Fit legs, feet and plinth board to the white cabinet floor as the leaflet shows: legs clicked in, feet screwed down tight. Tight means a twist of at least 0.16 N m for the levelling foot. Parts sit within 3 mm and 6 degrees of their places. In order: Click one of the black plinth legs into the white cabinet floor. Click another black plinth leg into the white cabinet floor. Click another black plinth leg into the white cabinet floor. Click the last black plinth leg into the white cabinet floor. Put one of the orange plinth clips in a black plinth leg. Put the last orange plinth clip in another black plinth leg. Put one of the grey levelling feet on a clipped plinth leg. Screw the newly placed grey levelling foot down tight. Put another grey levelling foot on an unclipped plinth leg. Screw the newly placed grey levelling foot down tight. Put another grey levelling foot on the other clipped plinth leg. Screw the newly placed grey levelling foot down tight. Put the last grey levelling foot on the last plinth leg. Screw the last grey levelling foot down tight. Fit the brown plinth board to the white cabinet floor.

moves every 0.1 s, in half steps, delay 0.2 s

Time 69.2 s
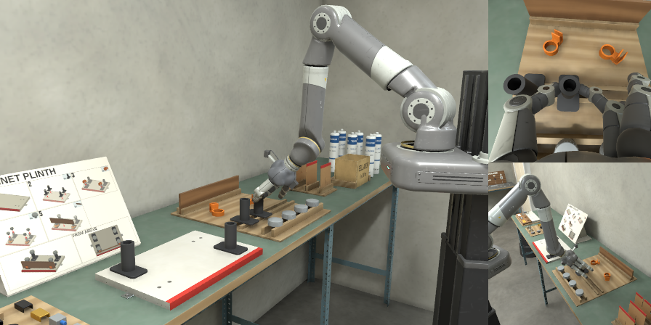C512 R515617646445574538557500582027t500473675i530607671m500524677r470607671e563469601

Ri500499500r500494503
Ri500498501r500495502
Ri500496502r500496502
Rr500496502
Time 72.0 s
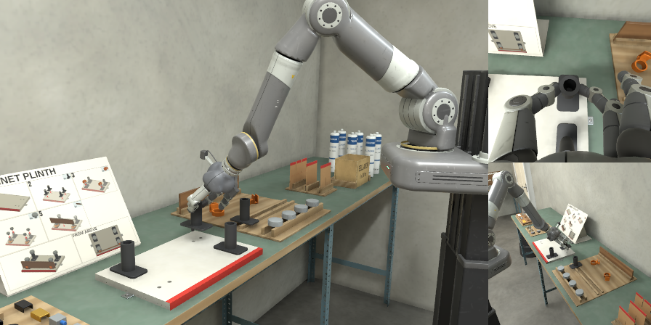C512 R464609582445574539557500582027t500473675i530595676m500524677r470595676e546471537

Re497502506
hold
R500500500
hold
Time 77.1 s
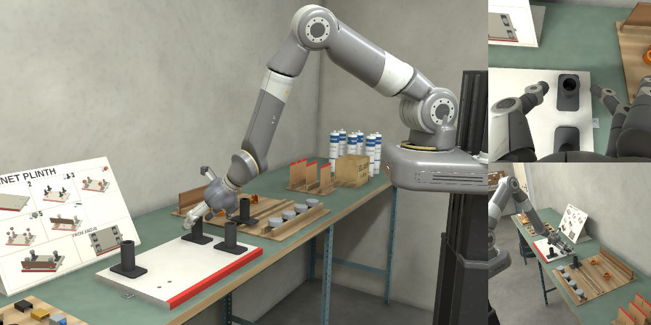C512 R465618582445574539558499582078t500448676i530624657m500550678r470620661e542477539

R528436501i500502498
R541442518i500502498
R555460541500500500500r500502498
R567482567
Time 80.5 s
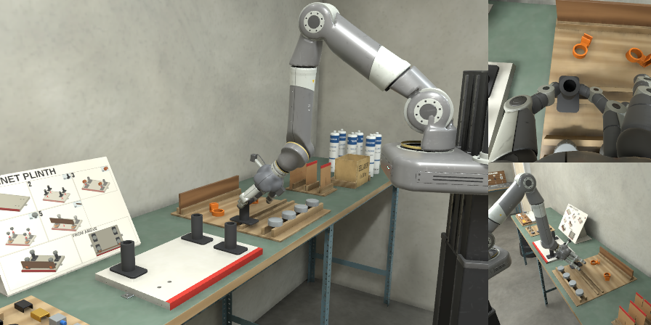C512 R502617627443572539557500582028t500473675i530614666m500524677r470609669e552470583

Ri500493505r500502499
Ri500494503
hold
hold
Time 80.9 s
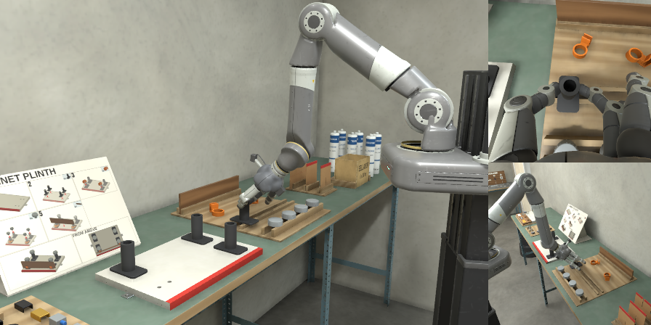C512 R502617627443572539557500582028t500473675i530606672m500524677r470608670e552470583

Ri500496502r500499500
Ri500494503
Ri500494503r500498501
Ri500496502r500494503
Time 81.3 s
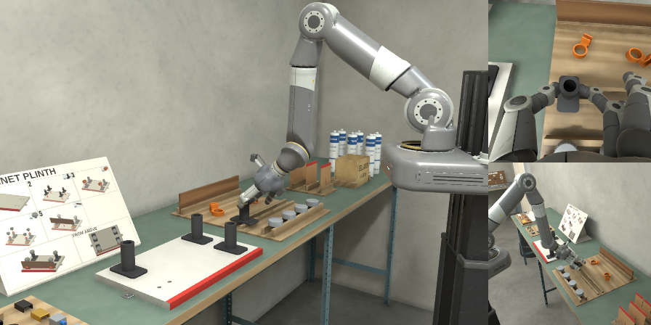C512 R502617627443572539557500582028t500473675i530600674m500524677r470607671e552470583

R502502500i500497501
R502490500
R500472500r500495503
R498444498
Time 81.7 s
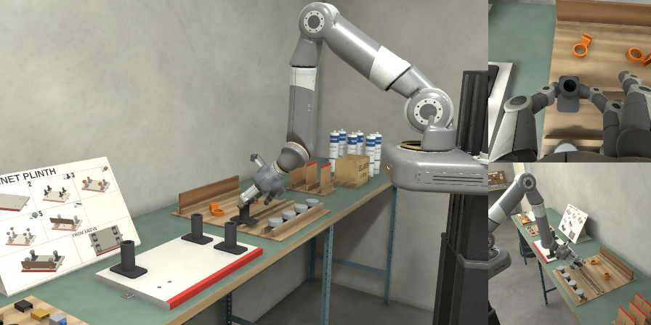C512 R502616627443572539557500582028t500473675i530595676m500524677r470602673e552469583

R496420489
R489412471
R481418452
R467438425
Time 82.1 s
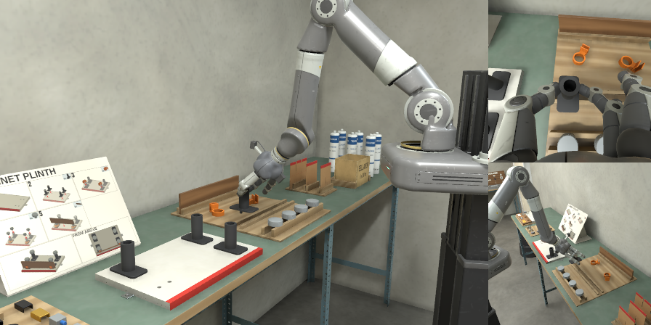C512 R501601624443572539557500582028t500473675i530595676m500524677r470598676e563456576

R457460402e508476406
R452482389
R450494385
R452500385
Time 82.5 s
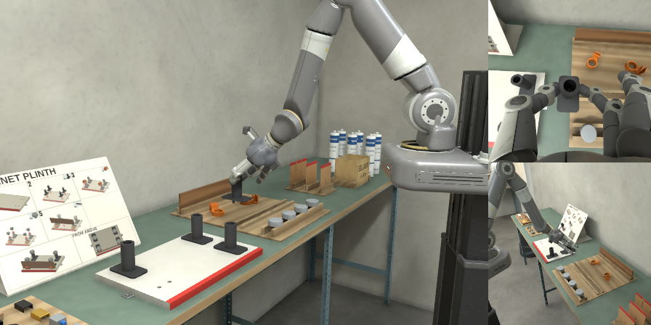C512 R493591604443573539557500582028t500473675i530595676m500524677r470598676e566450557

R452500387
R450500385
R450500385
R456500390e508530392
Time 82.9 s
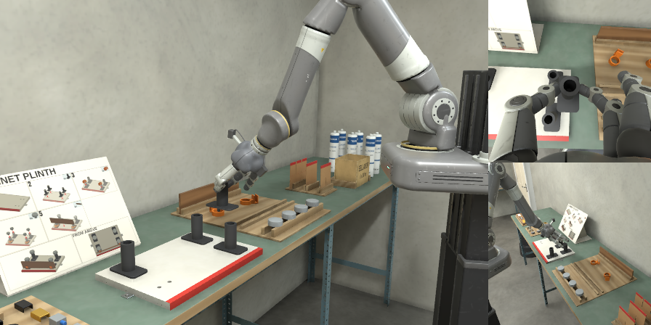C512 R482591578444573539557500582028t500473675i530595676m500524677r470598676e564453536

R460500401
R461498405
R462498411e506524448
R463500416e494512489
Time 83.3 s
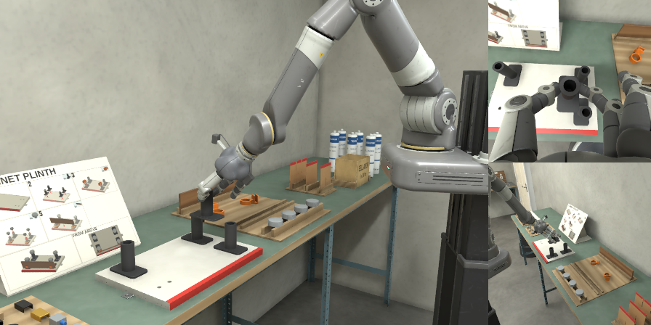C512 R472591555444573539557500582028t500473675i530595676m500524677r470598676e567460513

R463500416e486512499
R456500398e483518495
R453502383
R453506383
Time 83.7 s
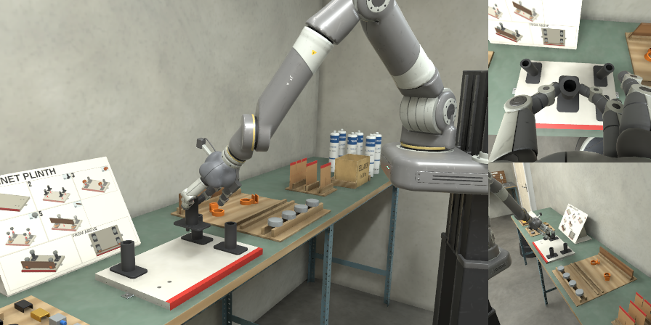C512 R463591535444572539557499582028t500473675i530595676m500524677r470598676e564464511

R456518396
R465544418
R475564440
R486572467
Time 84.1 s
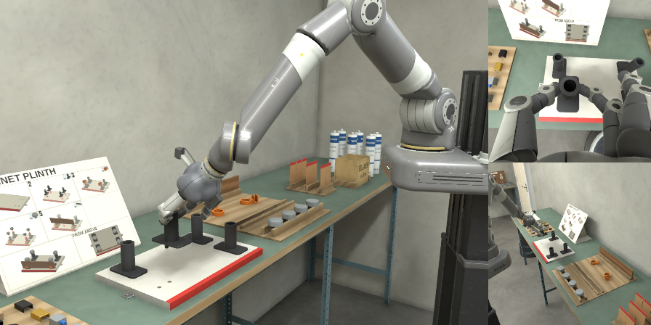C512 R454596512444573540557499582028t500473675i530595676m500524677r470598676e557474506

R495568485
R498550498
R500530500498498502500
R500512500
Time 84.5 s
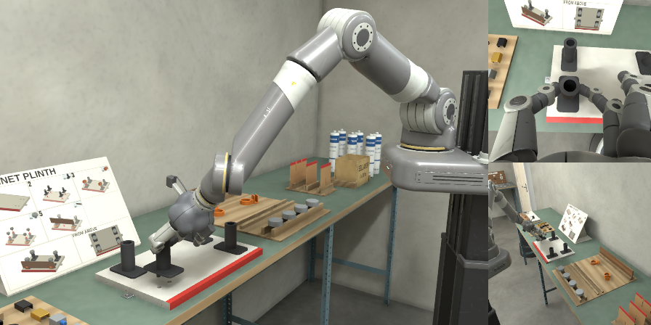C512 R452610507444573540557499582028t500473675i530595676m500524677r470598676e553486501

R502502502
hold
hold
hold
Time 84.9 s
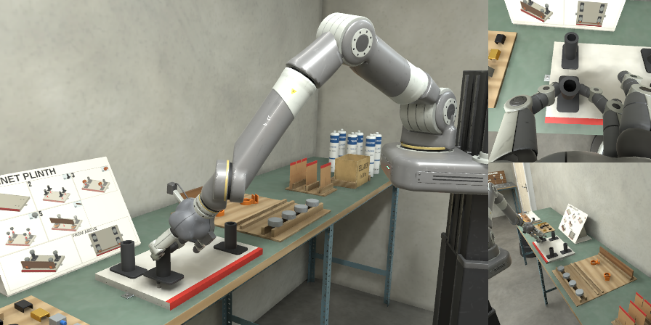C512 R452612507443573539556500583028t500473675i530595676m500524677r470598676e553487500

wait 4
R502504500502502500500
R504510499
R502514498502500498500
R500512498
R500514500
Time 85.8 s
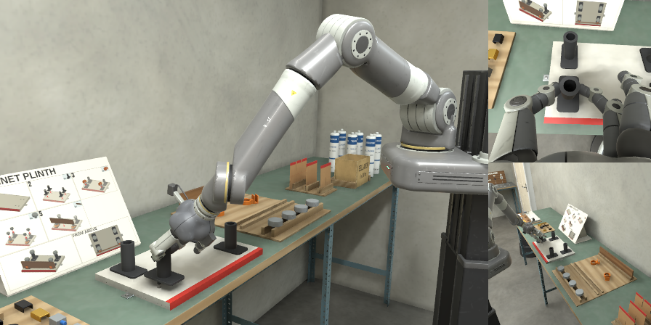C512 R452613507443572540557499582028t500473675i530595676m500524677r470598676e552489499

R502516500
R502514500
R500508500
R500504502
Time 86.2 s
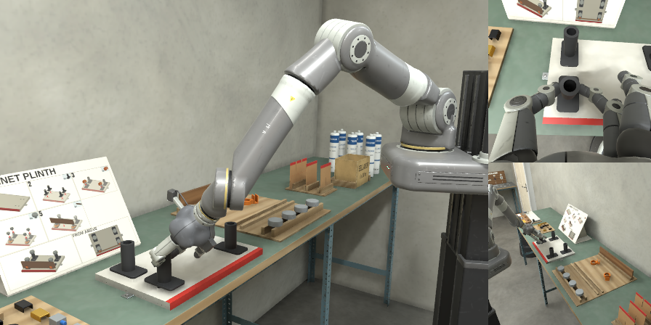C512 R452617506444572540557499582028t500473675i530595676m500524677r470598676e551491499

hold
hold
R500510500
R500516500
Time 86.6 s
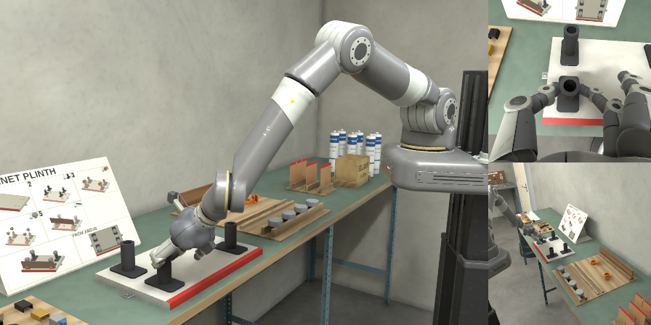C512 R452617507444572540557499582028t500473675i530595676m500524677r470598676e551491499

R502524500
R502532500
R502536500e499526486
R502540502e496526489
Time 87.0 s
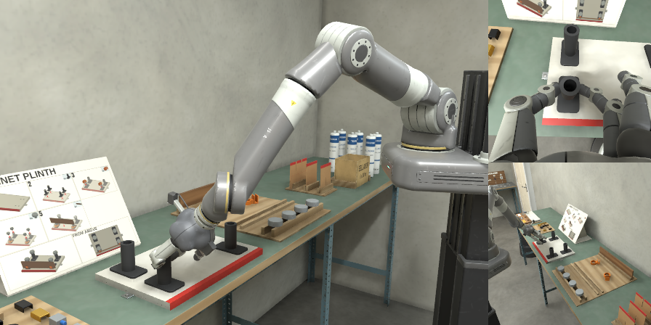C512 R452618506443571540557499582028t500474674i530595676m500525677r470598676e551493498

R502540502
hold
hold
R497518504
